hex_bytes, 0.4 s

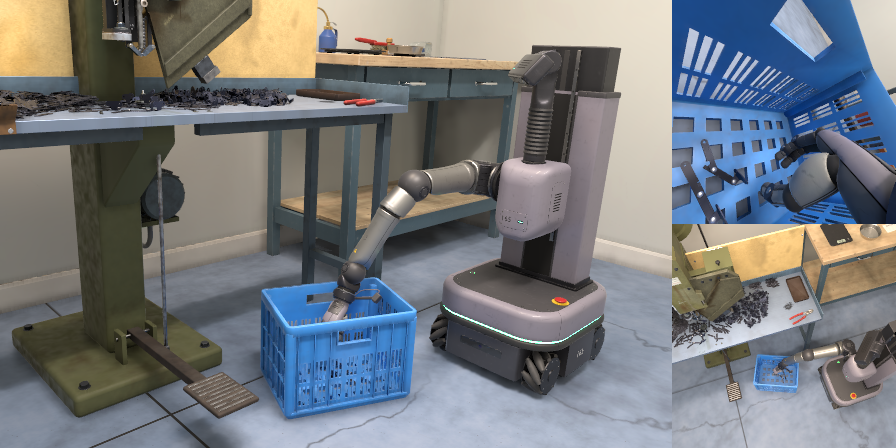R 32 776 1512, 1 99 14, -56 12 -82, 30, tips 13 18 104, 19 61 105, 5 60 105, -9 34 55. Camera 903, 1 28 96, 100 -4 0

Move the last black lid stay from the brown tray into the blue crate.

79E767331800800800A3180080080080D7FF800800800800800800800
